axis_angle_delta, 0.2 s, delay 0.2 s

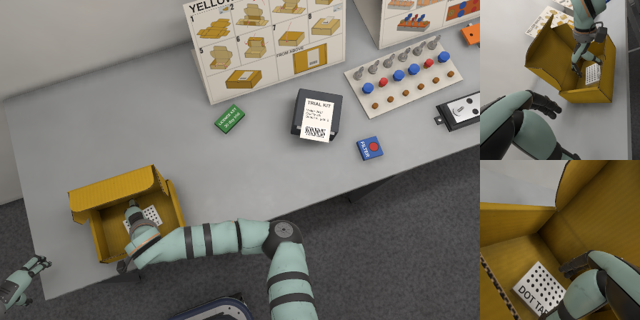R 495 -16 881, 0 0 -100, 98 19 0, 78, tips 13 -6 105, 18 85 106, 3 85 105. L 423 214 1000, 5 -3 -100, -76 64 -5, 73, tips 12 3 105, 18 -82 105, 3 -83 105. Base. Camera 281 -213 1932, 26 -9 -96, -34 -94 0

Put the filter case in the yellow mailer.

right position: -1.5 -1.1 6.2; rotation: 0.08 -0.19 0.98 0.3; gripper: 7.8; thumb: 0.0 -0.1 0.0; index: 0.0 0.1 0.0; middle: 0.0 0.1 0.0
left rotation: 0.86 -0.50 0.01 0.1; gripper: 7.3; thumb: 0.0 0.0 0.0; index: 0.1 0.0 0.0; middle: 0.0 0.0 0.0
base: 0.0 0.0 0.0
